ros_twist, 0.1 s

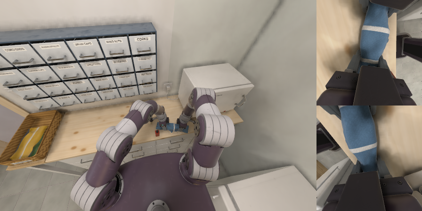R 379 -275 18, 2 7 -100, 95 -32 0, 44. L 415 -159 19, -8 -22 -97, -95 31 1, 48. Base. Head -11 52. Camera 17 -17 829, 61 -12 -78, -20 -98 0

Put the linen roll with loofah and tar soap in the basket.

right_twist: {linear: {x: -0.001, y: -0.007, z: 0.040}, angular: {x: 0.00, y: 0.00, z: 0.00}}
right_gripper: {position: 0.041}
left_twist: {linear: {x: 0.002, y: 0.002, z: 0.033}, angular: {x: 0.00, y: 0.00, z: 0.00}}
left_gripper: {position: 0.045}
cmd_vel: {linear: {x: 0.000, y: 0.000}, angular: {z: 0.00}}
head: {pan: 0.00, tilt: 0.00}
